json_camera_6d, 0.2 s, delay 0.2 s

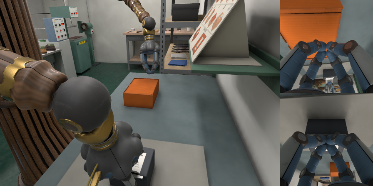R -43 202 463, 14 66 74, -51 -59 63, 6, tips 0 -14 177, 12 0 177, 0 12 177, -12 0 177. L 66 -132 1050, 4 100 5, 86 -7 51, 7, tips 0 13 179, 12 0 179, 0 -13 180, -13 0 179. Base. Camera 500, -4 -90 -44
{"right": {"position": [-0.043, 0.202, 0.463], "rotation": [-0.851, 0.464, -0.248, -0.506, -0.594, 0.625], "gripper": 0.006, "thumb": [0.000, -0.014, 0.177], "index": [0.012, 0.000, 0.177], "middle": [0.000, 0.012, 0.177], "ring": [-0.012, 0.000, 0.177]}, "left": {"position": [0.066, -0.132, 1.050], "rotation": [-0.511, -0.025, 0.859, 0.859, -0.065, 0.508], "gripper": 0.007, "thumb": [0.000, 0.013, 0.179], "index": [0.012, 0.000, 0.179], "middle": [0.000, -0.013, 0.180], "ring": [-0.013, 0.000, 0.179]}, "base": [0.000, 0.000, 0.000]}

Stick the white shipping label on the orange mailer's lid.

{"right": {"position": [-0.040, 0.171, 0.463], "rotation": [-0.851, 0.463, -0.248, -0.506, -0.594, 0.626], "gripper": 0.000, "thumb": [0.000, -0.011, 0.176], "index": [0.006, 0.000, 0.174], "middle": [0.000, 0.008, 0.174], "ring": [-0.007, 0.000, 0.175]}, "left": {"position": [0.066, -0.132, 1.050], "rotation": [-0.511, -0.025, 0.859, 0.859, -0.065, 0.509], "gripper": 0.003, "thumb": [0.000, 0.011, 0.178], "index": [0.012, 0.000, 0.179], "middle": [0.000, -0.012, 0.179], "ring": [-0.011, 0.000, 0.179]}, "base": [0.000, 0.000, 0.000]}
